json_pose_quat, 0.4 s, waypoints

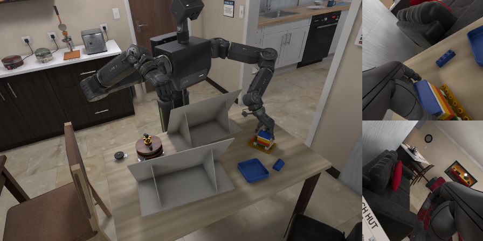R 432 -369 449, 34 0 -94, 94 0 34, 13, tips 14 22 91, 14 57 92, 6 37 62, -8 34 55, -18 33 50. L 539 106 91, 0 2 -100, -99 -16 0, 56, tips 12 8 104, 12 -86 105, 5 -37 62, -8 -34 53, -18 -32 49. Base. Camera 989 -716 817, -67 47 -57, 61 78 -8
{"right": {"position": [0.432, -0.369, 0.449], "rotation": [0.121, 0.696, 0.697, 0.121], "gripper": 0.013, "thumb": [0.014, 0.022, 0.091], "index": [0.014, 0.057, 0.092], "middle": [0.006, 0.037, 0.062], "ring": [-0.008, 0.034, 0.055], "little": [-0.018, 0.033, 0.050]}, "left": {"position": [0.539, 0.106, 0.091], "rotation": [0.006, -0.761, 0.649, 0.007], "gripper": 0.056, "thumb": [0.012, 0.008, 0.104], "index": [0.012, -0.086, 0.105], "middle": [0.005, -0.037, 0.062], "ring": [-0.008, -0.034, 0.053], "little": [-0.018, -0.032, 0.049]}, "base": [0.000, 0.000, 0.000]}

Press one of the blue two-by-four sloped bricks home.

{"right": {"position": [0.433, -0.369, 0.449], "middle": [0.005, 0.037, 0.063], "ring": [-0.008, 0.034, 0.056]}, "left": {"position": [0.535, 0.107, 0.117], "rotation": [-0.008, -0.760, 0.649, 0.018], "index": [0.013, -0.086, 0.105], "ring": [-0.008, -0.034, 0.055], "little": [-0.018, -0.032, 0.050]}}
